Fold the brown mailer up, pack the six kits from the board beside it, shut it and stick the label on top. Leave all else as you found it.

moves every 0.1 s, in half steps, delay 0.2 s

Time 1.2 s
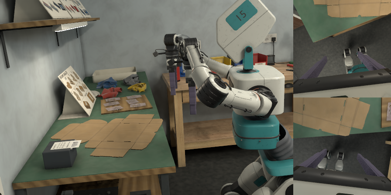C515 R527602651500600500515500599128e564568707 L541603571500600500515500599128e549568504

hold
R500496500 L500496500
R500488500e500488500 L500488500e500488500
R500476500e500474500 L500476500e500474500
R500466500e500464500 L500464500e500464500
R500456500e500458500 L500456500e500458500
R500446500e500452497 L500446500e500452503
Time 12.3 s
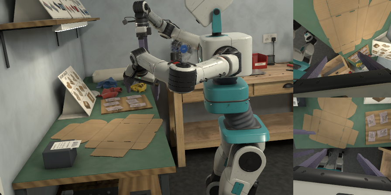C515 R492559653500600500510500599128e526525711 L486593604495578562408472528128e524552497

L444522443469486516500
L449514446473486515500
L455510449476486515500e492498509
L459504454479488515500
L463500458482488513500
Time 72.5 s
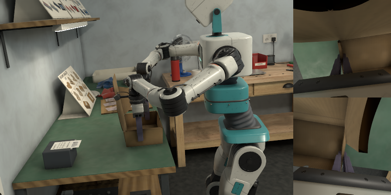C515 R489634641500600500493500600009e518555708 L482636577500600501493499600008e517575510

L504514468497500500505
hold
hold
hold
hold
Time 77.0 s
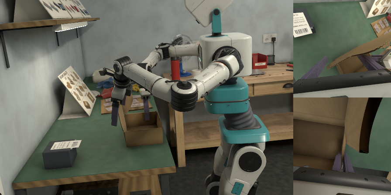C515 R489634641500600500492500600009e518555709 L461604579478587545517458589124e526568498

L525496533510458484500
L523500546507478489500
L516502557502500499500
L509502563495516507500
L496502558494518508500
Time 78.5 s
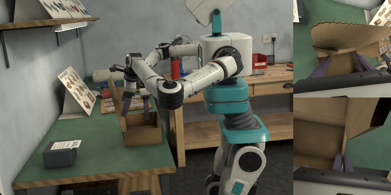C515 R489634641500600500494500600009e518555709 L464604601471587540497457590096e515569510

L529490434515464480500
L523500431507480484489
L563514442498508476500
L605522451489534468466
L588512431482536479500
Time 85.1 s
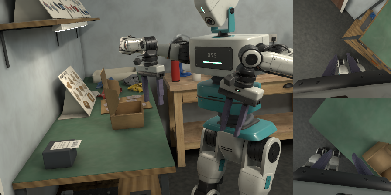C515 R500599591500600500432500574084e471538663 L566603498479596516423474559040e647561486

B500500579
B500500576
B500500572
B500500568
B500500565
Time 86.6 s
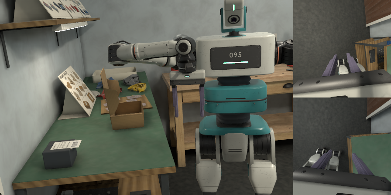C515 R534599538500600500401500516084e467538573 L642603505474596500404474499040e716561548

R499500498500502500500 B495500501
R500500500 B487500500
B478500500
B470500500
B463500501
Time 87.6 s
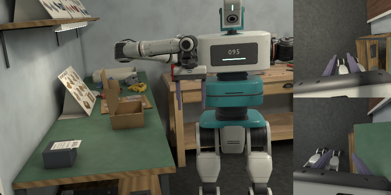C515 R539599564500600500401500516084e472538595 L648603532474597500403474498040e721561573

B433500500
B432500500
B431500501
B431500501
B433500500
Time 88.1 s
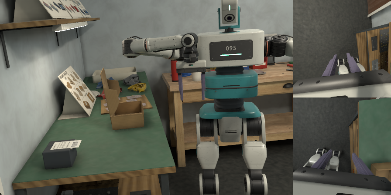C515 R545599600500600500401500516084e478538630 L654603568474597500403474498040e727561609

B436500500
B440500501
B444500501
B449500500
B455500500
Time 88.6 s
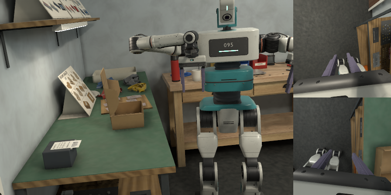C515 R550599635500600500401500515084e483538666 L660603604474597500403474498040e732561645

B463500500
B470500500
B478500500
B487500501
B495500499
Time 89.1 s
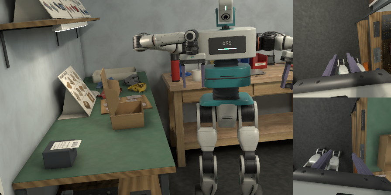C515 R554599656500600500401500516084e487538689 L663603625474597500403474498040e736561668

B499500490
B500500474
R498500501 L497500500 B500500457
R497500503 B500500444
L497500500 B500500439
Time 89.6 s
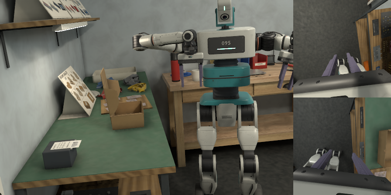C515 R550599661499600500402499521084e486538696 L658603625474597501403474503040e734561667

B500500442
B500500451
B499500466
L502500499 B499500484
R502500499 L504500499
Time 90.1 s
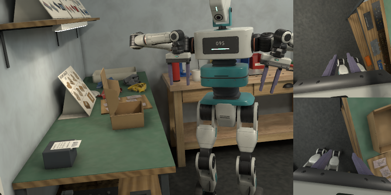C515 R536599676500600500409500540084e481538724 L633603618475597507406474522040e717561643

hold
R502500499
hold
hold
hold
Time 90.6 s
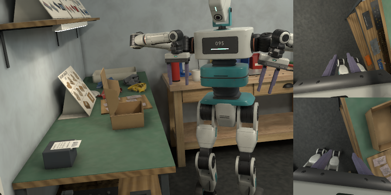C515 R535599678500600500409500542084e481538728 L632603618475597507406474524040e715561641

R450508515495510504500
R399518532492518506500
R380522543491520508500
R381522545492518509500
R387522545492514509500
R386524548492512509500
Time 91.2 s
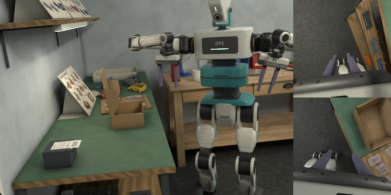C515 R518602683496600496414499551084e477544746 L632603618475597507406474524040e715561641

R387526553494514508500
R389528554495516507500
R389528551495520507500
R388528550495526507500
R388528550494528505500e529518554 Le501500502
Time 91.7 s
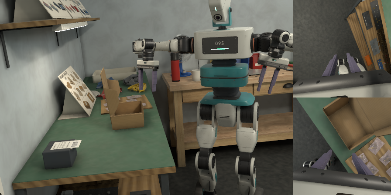C515 R487609697489599490422498563084e482552777 L632603618475597507406474524040e715561641

R386530548492530506500
R387530545494530508500
R385530547495532507500
R384528545494532505500
R394526542494530505500e501502502
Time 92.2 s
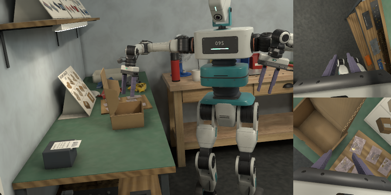C515 R457617711482598489441498581084e489556791 L632603618475597507406474524040e715561641

R435516526497520505500e500504500
R477504506e500502500
Re500500500
hold
hold
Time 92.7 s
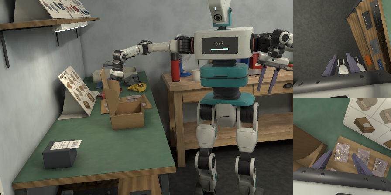C515 R435623720477597489459500591084e489556792 L632603618475597507406474524040e715561641

hold
hold
hold
R500500497
hold
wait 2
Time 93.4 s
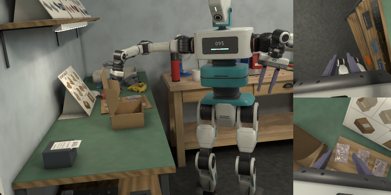C515 R435623719476596489459500591084e489556792 L632603618475597507406474524040e715561641

R500532500
R498562501
R496568501
R496556501
R498538501
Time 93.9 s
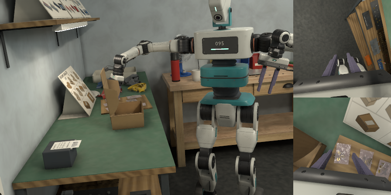C515 R435631719476597490459500591084e489555791 L632603618475597507406474524040e715561641

R500522500500500500460
R500510500500500500460
R500502500500500500460
hold
hold
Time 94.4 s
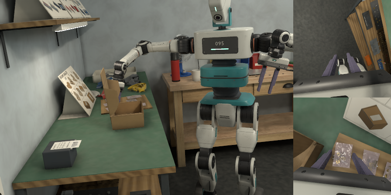C515 R435639719476597490459500591084e488555789 L632603618475597507406474524040e715561641

R500500500500500500460
R503492500500502500490
R518456503499508498490
R538420502500514497490e516510523
R568420498502522496500
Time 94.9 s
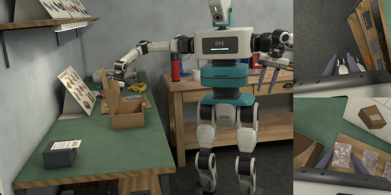C515 R436637720476597490460500592071e488555789 L632603618475597507406474524040e715561641

R593440490505524496500
R600456473507520496500
R596462453509512498500
R583468428507506499500
R565476409504504502500
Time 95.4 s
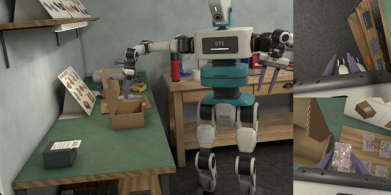C515 R457619716476597497478498597071e490556792 L632603618475597507406474524040e715561641

R532488395500506503500
R498500389497510503500
R468510391493516501500e478484399
R452512402490518501500e486488415
R464508441491512502500e495492457
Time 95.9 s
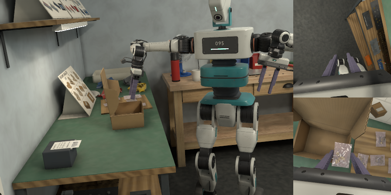C515 R466616689475597501485496599071e478552767 L632603618475597507406474524040e715561641

R487504482
hold
hold
R499500498
hold
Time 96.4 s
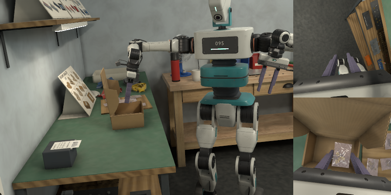C515 R460617679474596498493500600071e477550755 L632603618475597507406474524040e715561641

R500508500
R500546503
R497584503
R497592503
R497580503
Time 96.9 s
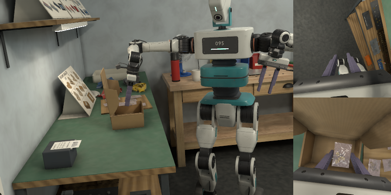C515 R460624679474596499493500600071e476551755 L632603618475597507406474524040e715561641

R498554501
R498532501499498498514
R500514500499498498509
hold
hold
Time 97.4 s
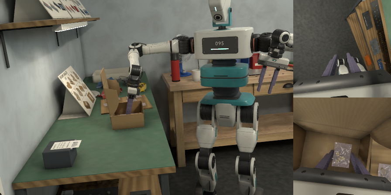C515 R459640679474597498492500600071e476555753 L632603618475597507406474524040e715561641

hold
hold
R500490500
R500446500
R501404507500502500500
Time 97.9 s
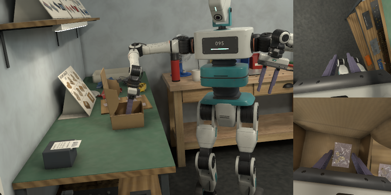C515 R459640679474597498492500600080e476555753 L632603618475597507406474524040e715561641

R509400532499516498500
R516420560497532497500
R522452591497548497500
R527478613498562494500
R526492622495566494500
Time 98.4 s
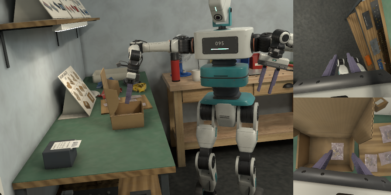C515 R462618688475597500508503600080e477552762 L632603618475597507406474524040e715561641

R520500624493566495504
R509510626495566497500e553520604
R499518623493564495500e562526599
R490524618489560491500e572528596
R483526616487558487500
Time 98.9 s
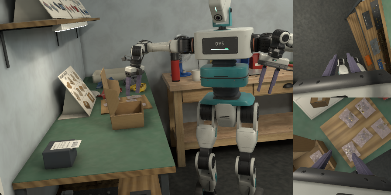C515 R466618722481598507564507576084e487555788 L632603618475597507406474524040e715561641

R483522616486558480500
R489516606486554477500e566516554
R494508565493532485500e540516529
R498502523499510496500e511506507
hold
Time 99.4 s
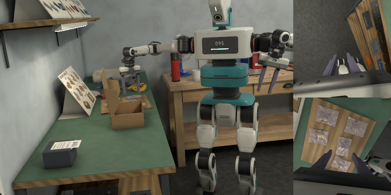C515 R463623752499600500594501533084e508561811 L632603618475597507406474524040e715561641

hold
hold
hold
R500532500
R498562501
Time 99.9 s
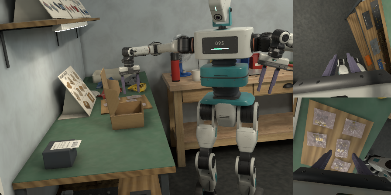C515 R463623753500600500595500532084e509562812 L632603618475597507406474524040e715561641

R497568505e499504498
R498556504e499506498
R500538503e503508500
R498522501500500500460
R500510500500500500460
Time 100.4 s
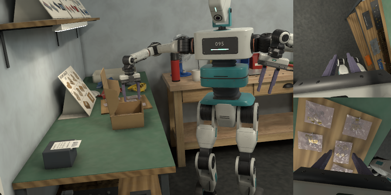C515 R462638753500600500595500532084e509562811 L632603618475597507406474524040e715562641

R500502500500500500460
hold
R500500500500500500460
R500500500500500500490
R502492496500498500490
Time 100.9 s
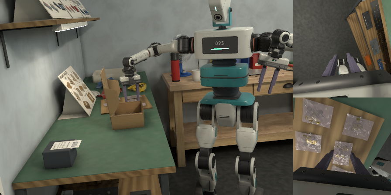C515 R462640753500600500595500532071e509563811 L632603618475597507406474524040e715561641

R506456476497492497490
R511422451495484491500e473496481
R517424421494474487500e450496459
R522442395492464484500e434488443
R520458384491458489500e431480433
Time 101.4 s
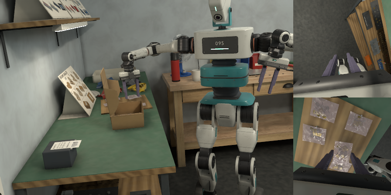C515 R464629746504600498592497540071e506562810 L632603618475597507406474524040e715561641

R516466379490456498500e436482426
R509472377491454505500e441478424
R505480378492452509500
R499484378493450514500
R495490376496450517500
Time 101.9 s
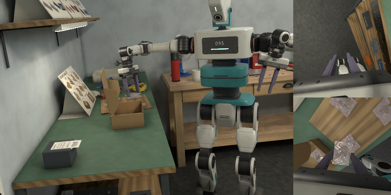C515 R468618714510599494567497574071e488557790 L632603618475597507406474524040e715561641

R491496377499452517500
R487498378500452516500
R482502379502452512500e484472375
R479504379504452507500
R479504379505454503500
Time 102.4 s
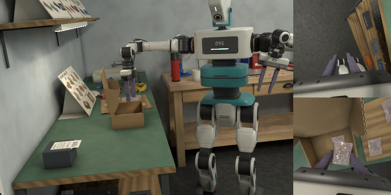C515 R466617680499600496526504597071e477550761 L632603618475597507406474524040e715561641

R481508390506458498500
R488504432503474497500
hold
R496498501
hold
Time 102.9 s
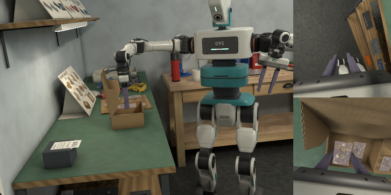C515 R462618654500600501492499600071e480546727 L632603617475597507406474524040e715561641

hold
hold
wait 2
R498500501
R497500503
hold
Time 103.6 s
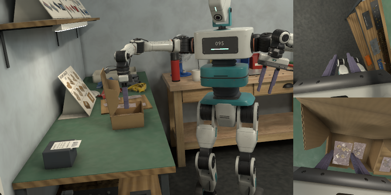C515 R462618654500600500492500600071e480546727 L632603618475597507406474524040e715561641

hold
hold
R501546502
R501590502
R500598500
R500580500
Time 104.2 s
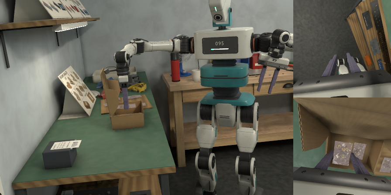C515 R462621655500600500492500600071e479548727 L632603618475597507406474524040e715561641

R500554500
R502530499498500501514
R502512499500500500509
R500504500
hold
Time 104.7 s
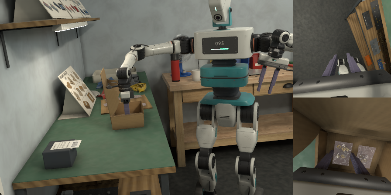C515 R462640655500600500492500600071e480555726 L632603618475597507406474524040e715561641

hold
hold
R500490500
R500446500e496472508
R501402504e496456517
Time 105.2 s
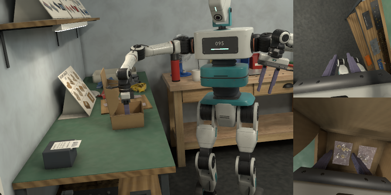C515 R462641655500600500492500600080e480556725 L632603618475597507406474524040e715561641

R506396529497500500500e489456546
R510416559497500497500
R515446589497500497500
R518474612496500498504
R521490621
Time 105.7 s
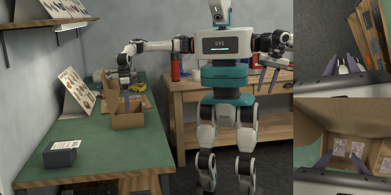C515 R463620661500600498492502600080e478547736 L632603618475597507406474524040e715561641

R520494624
R520502624
R519508625503500500500
R517514624
R515522623506502500500
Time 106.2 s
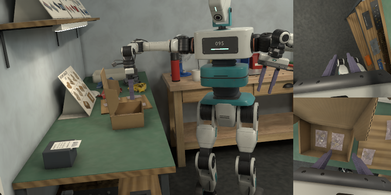C515 R468616693500600496492504600084e479551770 L632603618475597507406474524040e715561641

R512532623507502499500e561532598
R510534614507502499500e562528584
R507522567504502499500e539516546
R504508523
hold
